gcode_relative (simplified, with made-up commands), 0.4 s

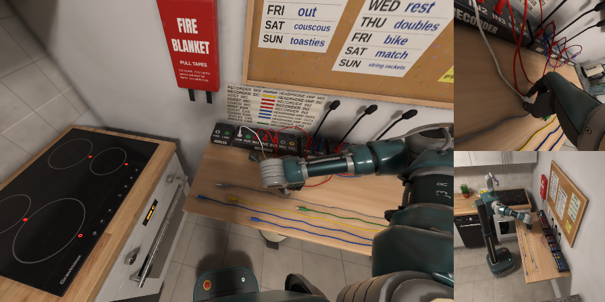R 382 -269 942, -14 -9 -99, 48 -88 1, 2, tips 14 36 124, 15 63 126, 7 44 67, -10 40 60, -21 40 54. Base. Head -7 52. Camera 127 -14 1536, 62 -7 -78, -12 -99 0

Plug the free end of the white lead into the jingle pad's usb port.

G91 G1 X2.5 Y7.1 Z25.3 A-0.8 B-0.9 C3.2 S0.0
M100 (middle) 0.1 0.1 -3.1
M100 (ring) 0.1 0.9 -2.3
M100 (little) -0.2 1.0 -1.9
